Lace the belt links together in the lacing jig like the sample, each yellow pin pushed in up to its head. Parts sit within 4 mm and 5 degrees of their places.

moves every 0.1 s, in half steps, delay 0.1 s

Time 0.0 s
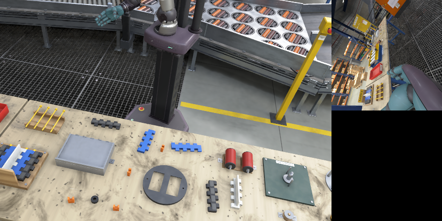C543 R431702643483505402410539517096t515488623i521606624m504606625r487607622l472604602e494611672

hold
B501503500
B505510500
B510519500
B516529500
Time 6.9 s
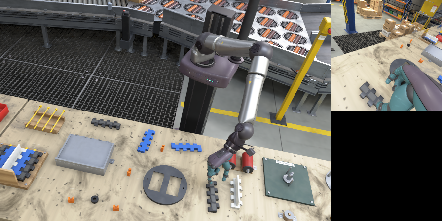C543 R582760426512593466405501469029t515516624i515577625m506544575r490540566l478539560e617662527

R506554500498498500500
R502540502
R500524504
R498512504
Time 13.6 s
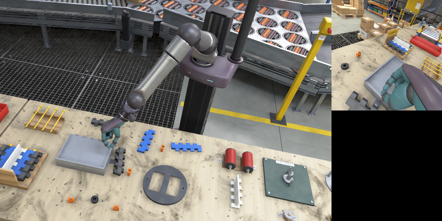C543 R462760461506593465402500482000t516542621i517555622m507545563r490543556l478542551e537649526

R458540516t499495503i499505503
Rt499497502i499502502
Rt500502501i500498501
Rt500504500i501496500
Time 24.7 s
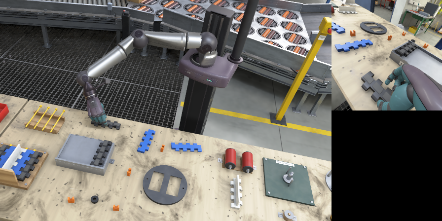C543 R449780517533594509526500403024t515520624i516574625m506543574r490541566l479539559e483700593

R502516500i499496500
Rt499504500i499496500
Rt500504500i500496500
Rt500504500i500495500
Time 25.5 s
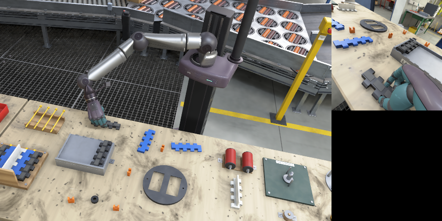C543 R449784517533594508526500403012t515527625i515565626m506543574r490541566l479539559e483703592

Rt500509497i501490497m500500497r500500497l501501498
Rt501511497i502489497
Rt501507498i501494498m500500497r500500497l501500497
Rt501505499i500496499m500500497r500500497l500500498
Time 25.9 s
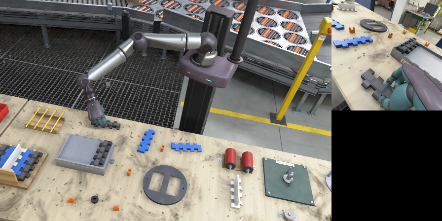C543 R449784517533594508526500403011t515528624i516564625m506543571r490541563l479539557e483703592

Ri500496499m500500497l500500498
Rm500500497r500500497l500500498
R504496500m500500497r500501498l500501498
hold
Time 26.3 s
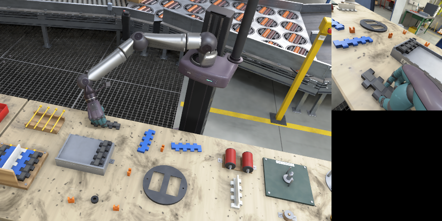C543 R449784517533594508526500403011t515528624i515565625m506544568r490541560l479539555e483703592

hold
hold
R504488502
R502476500
R500456496500504500500
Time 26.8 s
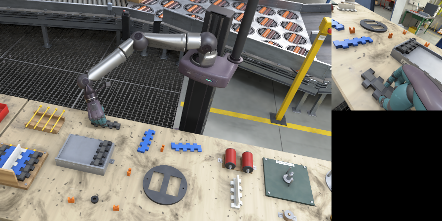C543 R449783517533594508526500403011t515528624i515565625m506544566r490542559l479540554e483702593

R496440490500510500500e498468512
R486430478500524502500i501494498m500501500e498460518
R478430466500536502500t501507499i501493498m500501499r500501499l500501499
R468434452500550502500t501508498i501492498m500501498r499501498
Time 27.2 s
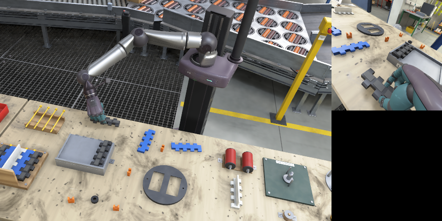C543 R448775515533594507520500402011t515528624i515564625m506544566r490542559l479540554e483697595

R464442442498558500500t501510498i501491498l500501498
R462454436498564500500t501511497i501490497m500500498r500501498
R460466436498566500500t502512497i502488497
R460480436498566502500
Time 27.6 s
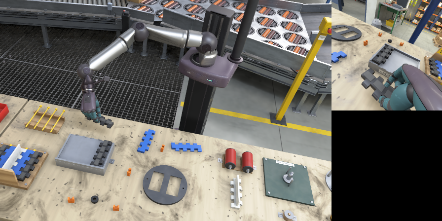C543 R442765506533594496489500401011t515528624i515564625m506545564r490543557l478542552e483690596

R460490436498566502500t502513497
R460494436498566502500t501513497
R462498434500566502500
R462498434500566502500
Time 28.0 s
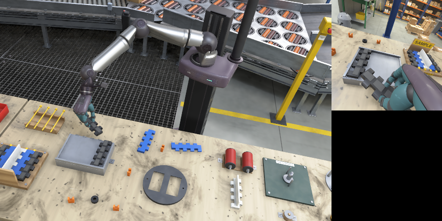C543 R434763494529594484453500412010t516529624i516564625m506545563r490543556l478542551e483683591

R464500434500566502500
R462502434500566502500
R462504434500566502500
R460506434500566504500
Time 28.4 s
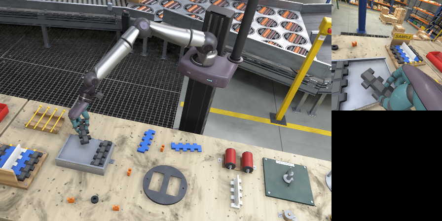C543 R427764483521594475423500436010t515529624i516564626m506545563r490543556l478542551e486675576

R462508436500564504500
R466510442500558504500
R472512450500548504500
R482512466502532504500
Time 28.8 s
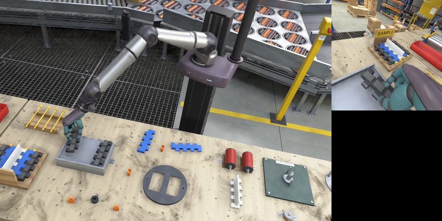C543 R420766472510594469405499468010t515529624i516564626m506545563r490543556l478542551e496673552

R492508480502518502500
R498506492502508502500
R500502498500504502500
hold
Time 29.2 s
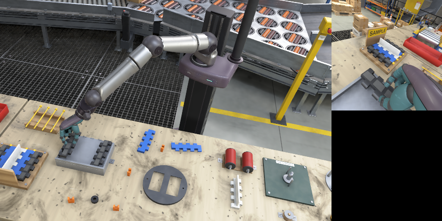C543 R417768467504595468402498482010t515529624i516564626m506545563r490543556l478542551e501677542

hold
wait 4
R502498504
hold
hold
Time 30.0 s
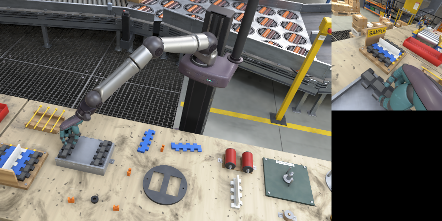C543 R417769467504595468402498482010t515529624i516564626m506545563r490543556l478542551e502678541

hold
R502500504500502498500
R502506506502502498500
R500514506
R500520504502502500500
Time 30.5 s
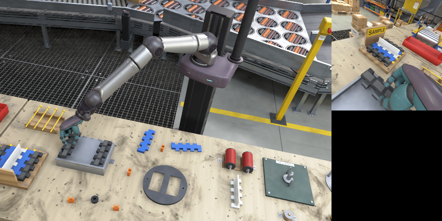C543 R417769468504595468401499483010t515529624i516564626m506545563r490543556l478542551e501678541

R502518500500502500500
R502514496
R502510498t502512497i501487496
R502508500
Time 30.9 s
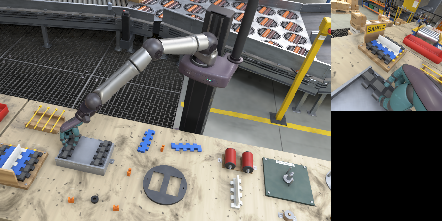C543 R417772468504595469401499484010t515529624i516564626m506545563r490543556l478542551e501681540

hold
hold
hold
Rt501509498i501491498
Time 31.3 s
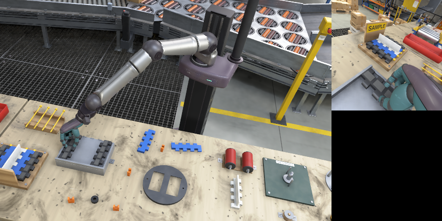C543 R417774468504595469401499484011t515529624i515564625m507545563r490543556l478542551e501682540

R502496502t500503499i500497499
R502490502t500499500i500501500
R504484502t500497500i500503500
R518470506t500495500i500505500e504464506
R538458512t500487500i500514500m500501503r500498503l500499501e516434502
R572454522t500490500i500511500m500500506r500499503l501498505
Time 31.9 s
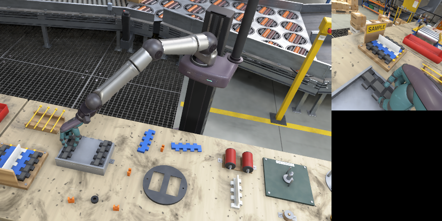C543 R417772468504595469401499484016t515525624i515567626m506545563r490543556l478542551e502679540

R604454531500502500500m500500506r500498506l500499504
R632466543i500501500m500500506r500499505l500499503
R648476551500504498500m500499505r500500504l500500502
R656486555m500499504r500500502
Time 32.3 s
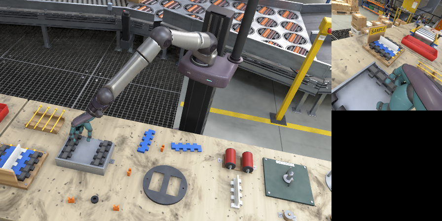C543 R432765472504595468401499485031t515516624i515578626m506545570r490541562l478540556e511661538

R658494555r500500502l500500502
R658498555500504498500
R658500555l500500502
R658502553r500499501l501500501
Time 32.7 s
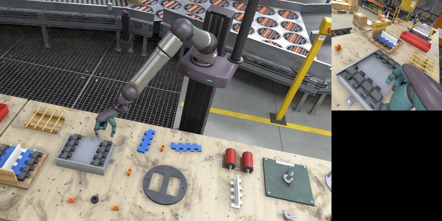C543 R458763480504595468401499486031t515515624i515578626m506544574r490541565l478540558e532647530

R656508553502502500500
R650524551502502500500l501499501
R640542547502504498500
R620560541e606544457
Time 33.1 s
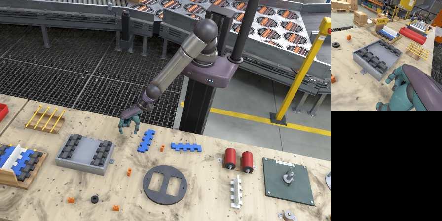C543 R485764489503595468401500488031t515515624i515578626m506544574r490540566l479539559e556643524

R594568534
R562560524
R534544516
hold
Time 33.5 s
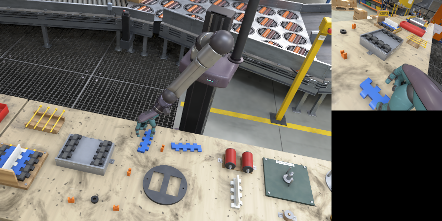C543 R502775494504595469401500489031t515515624i515578626m506544574r490540566l479539560e571650517

R506510506
hold
hold
hold
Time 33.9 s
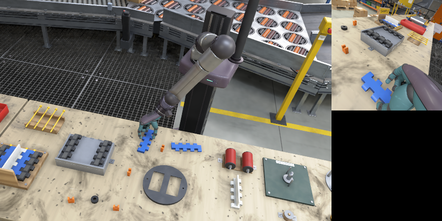C543 R504778495504595469401500489031t515515624i515578626m506544574r490540566l479539560e572653516

hold
hold
R498498502
R496498502
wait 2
R498500502
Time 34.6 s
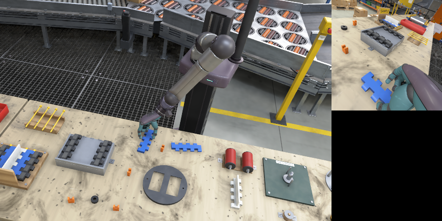C543 R504778495504595469401501489031t515515624i515578626m506544574r490540566l479539560e572653516

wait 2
R498510502498500500500t500505500i500494500
R498520502
R498530504498500502500t500505500i500494500
R498530504t500504500i500494500
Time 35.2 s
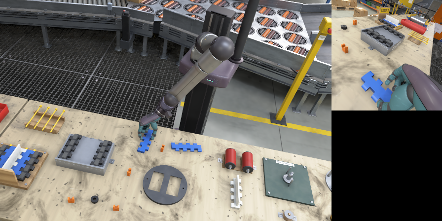C543 R504780495504595468401500489024t515519624i515573626m506544574r490540566l479539560e571655515

R498522502t500504500i500494500
Rt500504500i500494500
Rt500504500i500494500
R500500504t500504500i501494500
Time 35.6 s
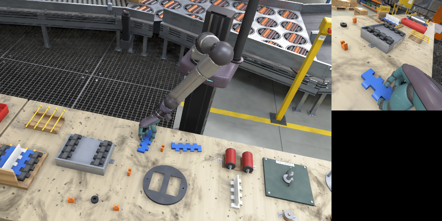C543 R503783495503595468401499489016t515524624i515566626m507544574r490540566l479539560e571659513

Rt500504500i501493500
Rt500501500i500497499
Rt500505499i500493498r500501499l500500499
Rt500511497i501489496m500500497r500500497l500500498
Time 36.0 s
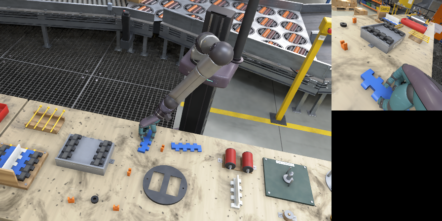C543 R504783495503595468401499489013t515525625i515562626m507544574r490540566l479539560e571659513

Rt501514496i502487495l501500497
Ri502487496m500500497r500500497
Rt501514497i502487496m500500497r500500497l501500497
Rm500500497r500500497
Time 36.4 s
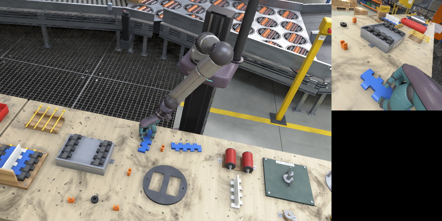C543 R504784495503595468401499489011t515526624i515561625m507544571r491540563l480539557e572659513

R498492502m500500497r500500497l500500498
R498484502m500500497r500500497l500500498
R494466500
R488446496m500500497r499501498l500501498
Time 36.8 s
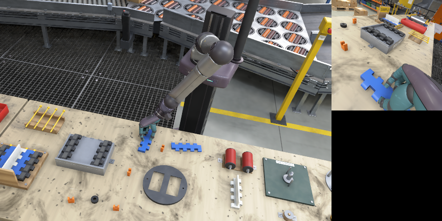C543 R503782495503595468401499489011t515526624i515561625m507544567r491540559l479539554e571658513

R470428488
R444416476m500500497
R416420462m500501498r500501499l500501499
R392432451500498500500
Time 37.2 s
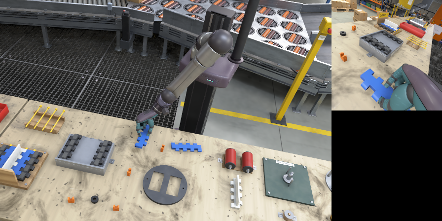C543 R498771492503595468401499489011t515526624i515561625m507544564r490540558l479540552e569649518

R376452443500496500500
R364470439t502514497r500501499l500501499
R358484437498496500500
R356492435498496500500
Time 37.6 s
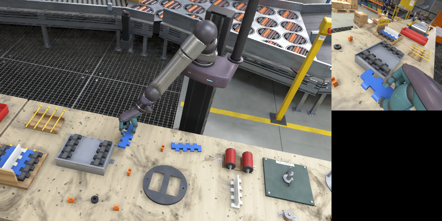C543 R477764482504595468401500488012t515527624i515561625m507545563r490542556l478541551e552644524

R356500435r499502499
R358506435500496500500
R368514443
R386518451
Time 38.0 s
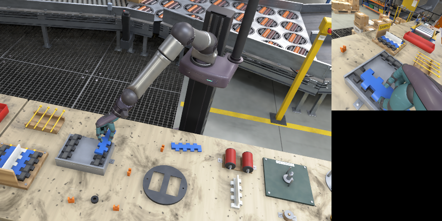C543 R453764471505595468401500485012t515527625i515562626m507545563r490543556l478542551e531651528

R416520464
R450518476498498502500
R476514488
hold
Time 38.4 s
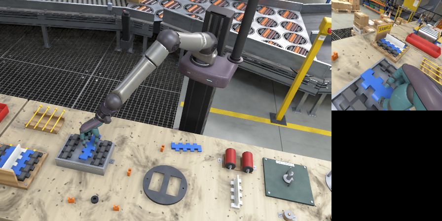C543 R439768465505595468401500484012t515527625i515562626m507545563r490543556l478542551e517662531

hold
hold
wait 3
R504498502
R506498502
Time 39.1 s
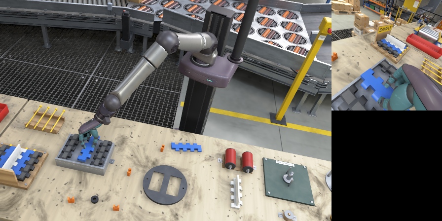C543 R439768464505595468401500484012t515527625i515562626m507545563r490543556l478542551e516664531

hold
hold
hold
R500504502
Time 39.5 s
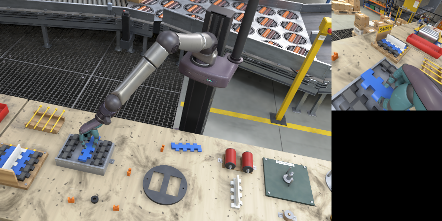C543 R439768464505595468401500484012t515527625i515562626m507545563r490543556l478542551e517664531

R500512502
R500520500502500498500
R500522500
R500518498
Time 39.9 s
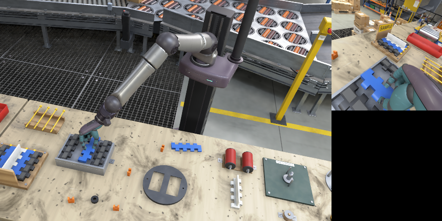C543 R439771464505595469401500484012t515527625i515562626m507545563r490543556l478542551e516665530

R500512498
R500508498
R502506500
R502504500
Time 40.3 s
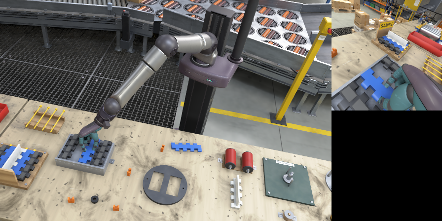C543 R439773464506595469401501484012t515527625i515562626m507545563r490543556l478542551e515668530

hold
hold
R500498502500498500500t502510497i502490497
R500498502502498498500t501504499i501497499
R500496500508494490500t500499500i500501500e462506532
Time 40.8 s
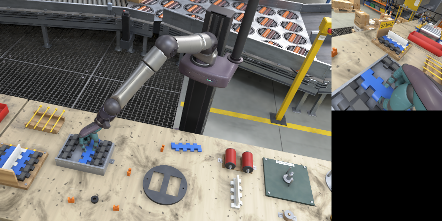C543 R439774464506595469401501484012t515527625i515562626m507545563r490543556l478542551e515668530

R498494500514488478500t499497500i499503500
R492490500520482464500t500495500i499505500
R490488500526478456500i499507500m500498503r500498504l500499504
R496486502524480458500t500499500i500507500m500499504l500499503
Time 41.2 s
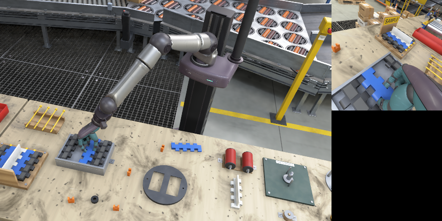C543 R439773463517596476403512479017t515523625i515564625m507545563r490543556l478542551e507671537

R506488502520484464500t500502500m499499508r500498507l501498506
R520490504512490478500t500503500i501500500m499499507r500500504l501499503
R530494502m500500506r500500504l500500503
R532496502502498496500i500498500m500500502l500500502
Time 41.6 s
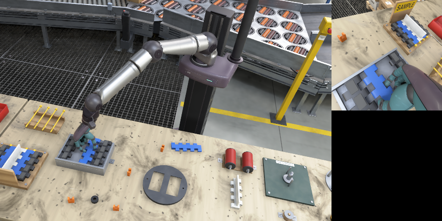C543 R440772464539592491410535472019t515523624i515571626m506543571r490541562l478539557e501683540

R530498504m500501502r500500502l501499502
R522498502l501500501
R514498500r500499501l501500501
Rr500499501
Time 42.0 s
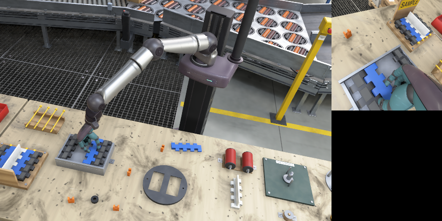C543 R444771464540591492411537472018t515524624i515571626m506543574r490541565l479539559e502679540

Ri499498500
Ri499498499
hold
R504498502i500498499
Ri500498500
hold
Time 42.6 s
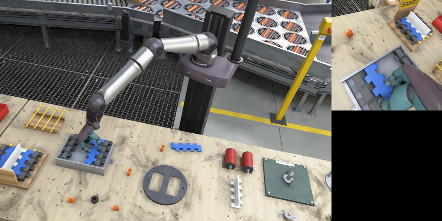C543 R445772464541591492411537472018t515524624i515570625m506544574r490540566l479539559e502679540

R502498502
Rt500493500i500505500
R500496502t500492500i500508500
R500492502t500493500i500509500
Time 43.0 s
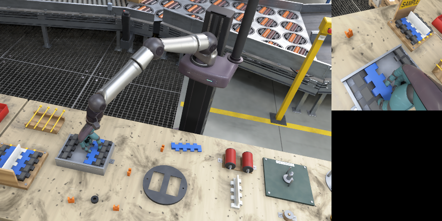C543 R445771464541591492411537472022t515521625i515572625m506544574r490540566l479539559e502679540

R500484502i500504500
R506472502498496500500
R526458506498488502500
R552448512496478504500
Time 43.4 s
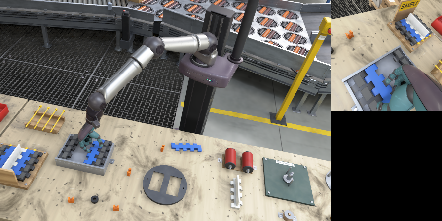C543 R445769464541591492412537471030t515516625i515578625m506544574r490540566l479539559e502677540

R588446522494462508500
R616452529492450508500
R638466535490442510500
R648480535488438508500
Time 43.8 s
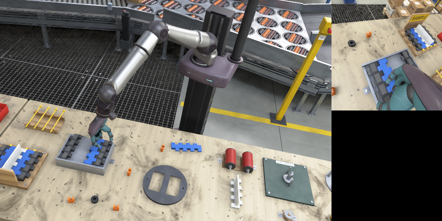C543 R460761467538592497419532451030t515516625i515578625m506544574r490540566l479539559e504661546

R652490537488434508500
R654496537486434506500
R654498537486434504500
R654498537486434502500
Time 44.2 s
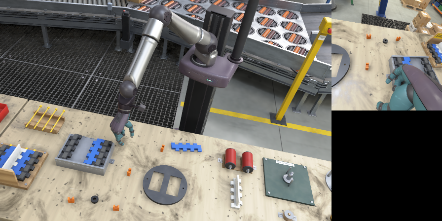C543 R485759473533594504441523422030t515516625i515578625m506544574r490540566l479539559e506648556

R654498537484434502500
R654498537484434500500
R654498539484434498500
R652500539484434496500
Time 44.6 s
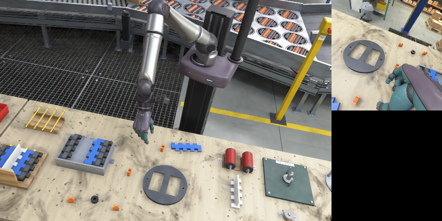C543 R510759479529595507475515404030t515516625i515578625m506544574r490540566l479539559e504645566

R650506537486436494500
R644518535486438494500
R636542533488442492500
R624564531488448492500
